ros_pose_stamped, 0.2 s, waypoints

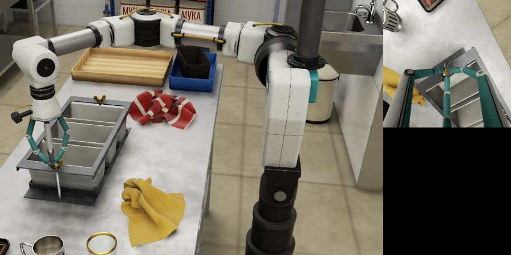R 623 33 129, 0 0 -100, 41 -91 0, 18, tips 0 -17 198, 13 7 197, -12 7 198. Base. Camera 138 1114 926, 8 -85 -51, -99 -12 3
pose: {position: {x: 0.6228, y: 0.0335, z: 0.1292}, orientation: {x: -0.978, y: -0.207, z: 0.001, w: 0.001}}
gripper: {position: 0.0179}
thumb: {thumb_x: 0.0000, thumb_y: -0.0174, thumb_z: 0.1982}
index: {index_x: 0.0131, index_y: 0.0074, index_z: 0.1975}
middle: {middle_x: -0.0118, middle_y: 0.0067, middle_z: 0.1977}
base: {forward: 0.0000, left: 0.0000, turn_left: 0.000}

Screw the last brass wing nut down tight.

pose: {position: {x: 0.6206, y: 0.0290, z: 0.1268}, orientation: {x: -0.998, y: 0.059, z: 0.001, w: 0.002}}
gripper: {position: 0.0148}
thumb: {thumb_x: 0.0000, thumb_y: -0.0168, thumb_z: 0.1985}
index: {index_x: 0.0129, index_y: 0.0073, index_z: 0.1983}
middle: {middle_x: -0.0129, middle_y: 0.0073, middle_z: 0.1984}
base: {forward: 0.0000, left: 0.0001, turn_left: 0.000}
